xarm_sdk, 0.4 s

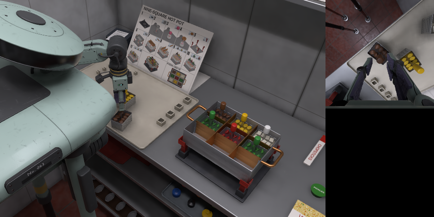R 485 106 121, 0 0 -100, 61 79 0, 38. Base. Camera -165 -603 945, 59 45 -66, 64 -77 4
arm.set_servo_cartesian([485.3, 105.7, 120.9, -179.9, -0.1, 142.2])
arm.set_gripper_position(269)
base.move(0.0, 0.0, 0.0)

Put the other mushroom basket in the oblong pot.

arm.set_servo_cartesian([484.7, 106.2, 92.1, -179.9, 0.0, 142.2])
base.move(-0.1, -0.1, 0.0)
